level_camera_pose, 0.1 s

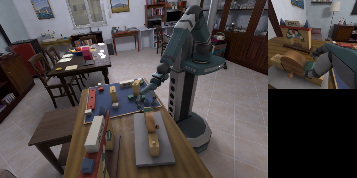R 31 460 536, 2 78 -63, -100 0 -3, 57, tips 15 11 125, 21 82 126, 4 83 126. Base. Camera 589, -5 53 85, 100 9 0
R508615384502578437400500497057t500500500i500500500m500500500 B500500500

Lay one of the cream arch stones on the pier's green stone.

R506608385501580440400496494057
